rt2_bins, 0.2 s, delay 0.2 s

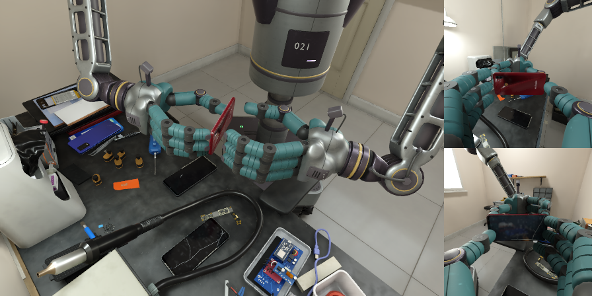R 600 -340 211, 36 93 -6, 93 -36 0, 116, tips 0 -70 232, 37 74 235, 0 74 235, -37 52 234. L 634 -258 234, -35 -94 4, -94 35 0, 127, tips 0 79 232, 37 -76 235, 0 -76 235, -37 -76 235. Camera 1115 -335 646, -71 4 -71, 0 100 5

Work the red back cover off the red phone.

0 128 128 128 128 128 128 127 128 128 128 128 128 128 128 128 128 128 128 128 126 126 128 128 128 128 93 128 128 128 128 128 128 128 128 128 128 128 128
